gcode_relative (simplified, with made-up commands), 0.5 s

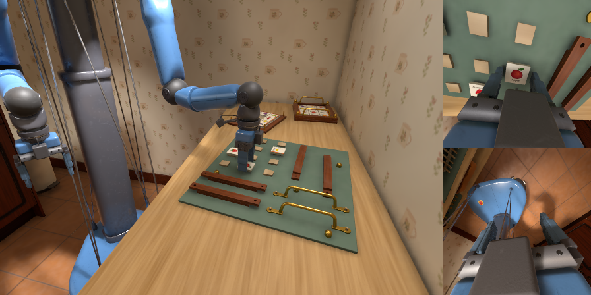R 159 -210 836, 0 0 -100, 0 -100 0, 94. L 458 298 834, 0 0 -100, 47 -88 0, 60. Base. Camera 945 -206 1233, -69 57 -44, 63 77 0

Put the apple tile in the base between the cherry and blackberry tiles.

T2 G91 G1 X0.2 Y0.1 Z-1.8 A0.0 B0.0 C0.0 S44.3
